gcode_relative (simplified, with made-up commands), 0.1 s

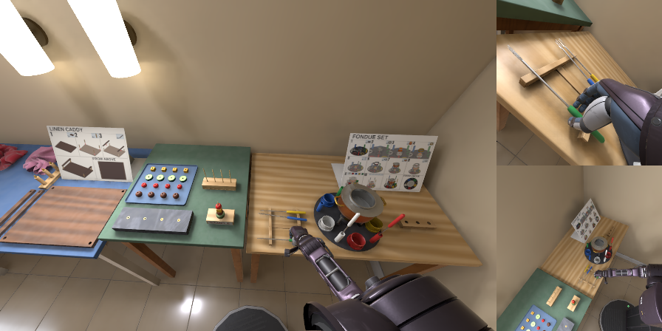R 357 -300 22, 1 0 -100, 97 -25 1, 17, tips 12 25 105, 18 54 105, 3 55 105, -10 55 102, -24 56 92. Base. Head -17 47. Camera 126 -26 822, 65 -20 -73, -29 -96 0

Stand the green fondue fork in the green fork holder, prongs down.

G91 G1 X0.0 Y0.0 Z0.0 A0.0 B0.0 C0.0 S8.7
M100 (little) -0.1 -0.9 0.0
